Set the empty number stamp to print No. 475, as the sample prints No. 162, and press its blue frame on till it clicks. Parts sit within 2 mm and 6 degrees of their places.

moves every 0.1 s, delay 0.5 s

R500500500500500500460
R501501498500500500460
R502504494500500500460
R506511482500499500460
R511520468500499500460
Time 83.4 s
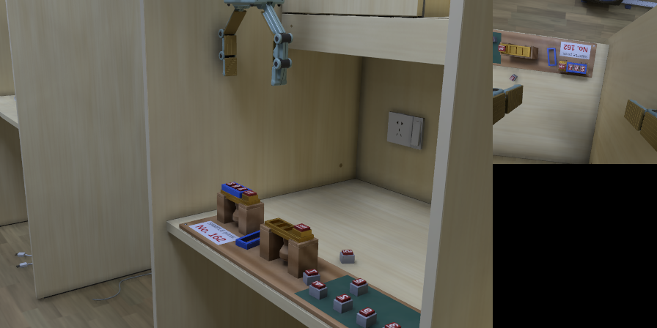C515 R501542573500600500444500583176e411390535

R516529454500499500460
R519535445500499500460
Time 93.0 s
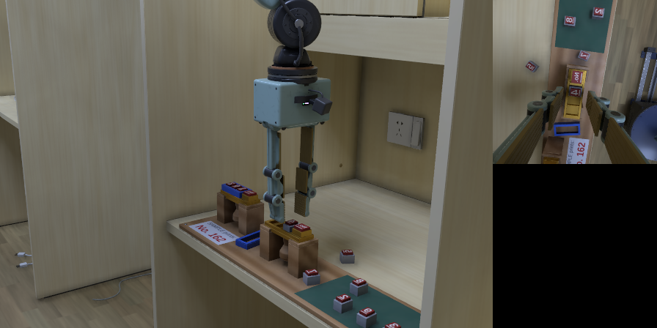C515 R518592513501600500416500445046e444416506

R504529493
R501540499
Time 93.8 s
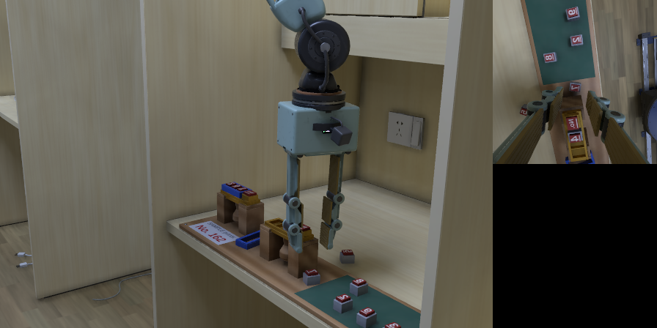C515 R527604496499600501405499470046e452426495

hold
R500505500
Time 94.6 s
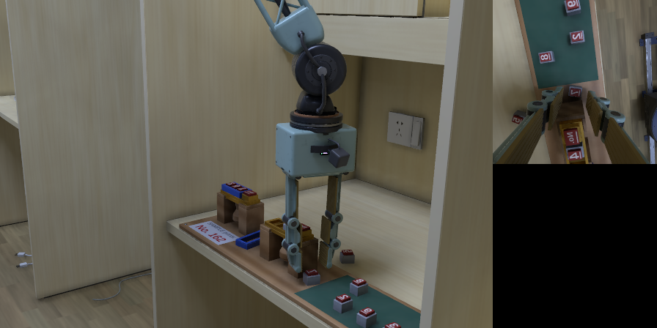C515 R527611496500600500405500470046e456432495

R500499500500500500474
hold
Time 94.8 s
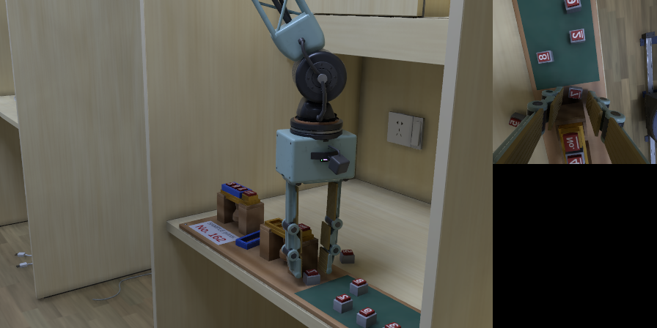C515 R527614496500600500405500470046e457434495

hold
hold
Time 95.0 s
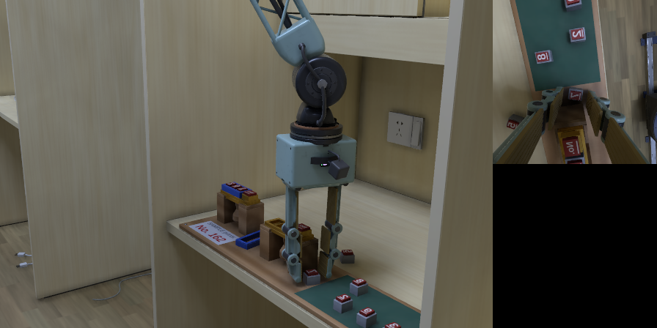C515 R527616496500600500405500470046e458435495

hold
R505500501
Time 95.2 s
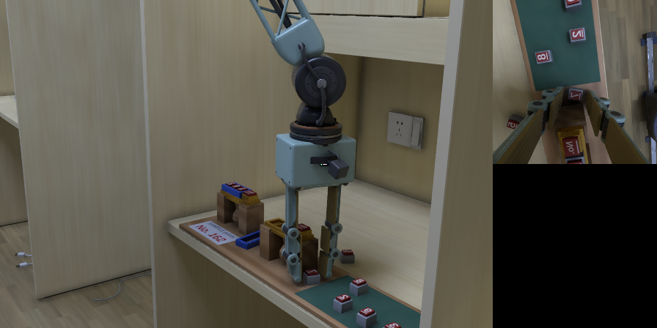C515 R527616496500600500405500470046e458435495

hold
R505500501500501498493
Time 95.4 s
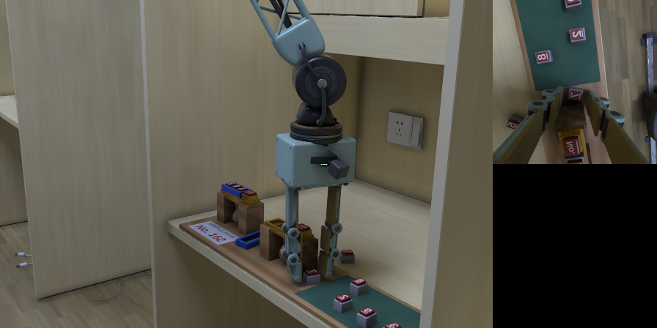C515 R527616496500600500405500470041e458435495

R505500501500501498504
hold
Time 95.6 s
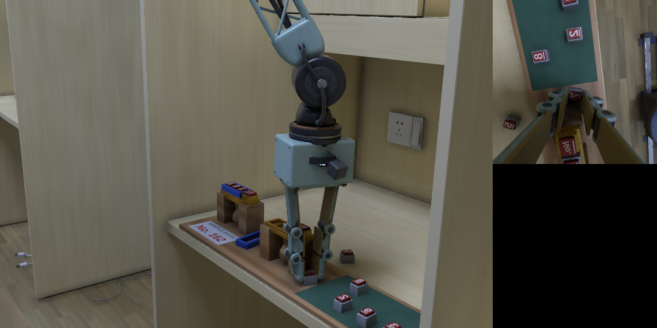C515 R526616495499600500405499469025e458435495

hold
hold
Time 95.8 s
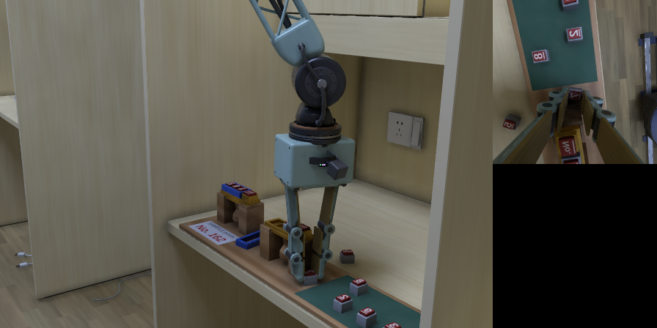C515 R526616495498600500405498469025e458435495

hold
R505493501
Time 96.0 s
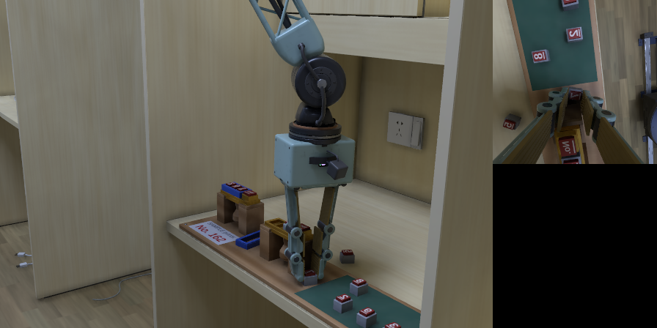C515 R526616495499600500405499469025e458435495

R505484501
R505466502
R505451502
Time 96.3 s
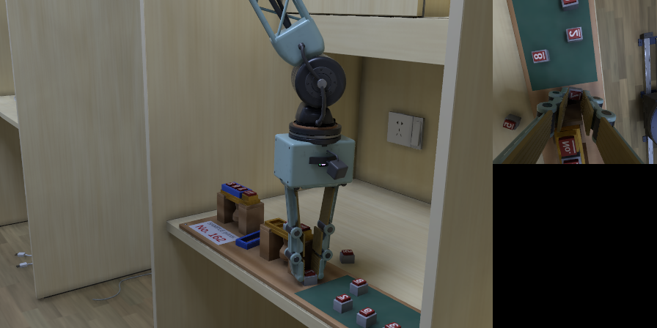C515 R526616495498600500405498469025e458435495

R501445501
R499450504498499500500
R495464509499496501500
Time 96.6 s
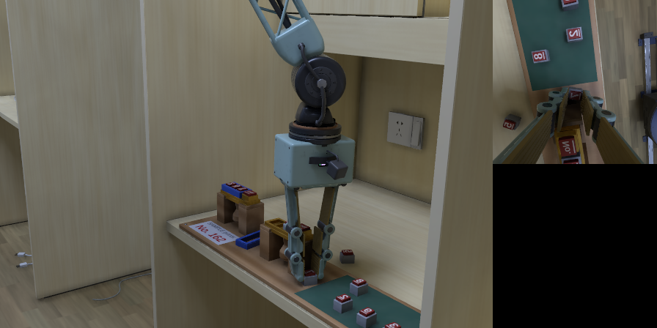C515 R526615495499600499405498469025e457434495

R490478518500493501500
R482491533500488501500
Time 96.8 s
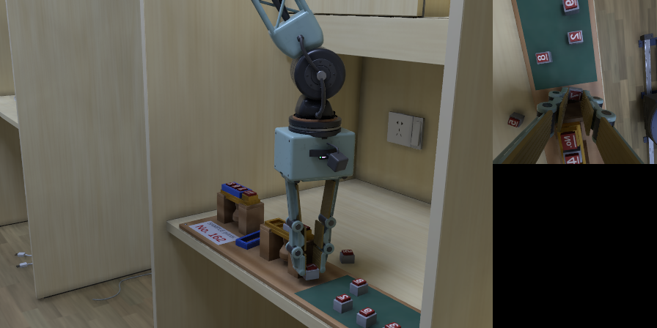C515 R526610495500600500405500469025e455431495

R476497544500484501500
R476500544500484501500
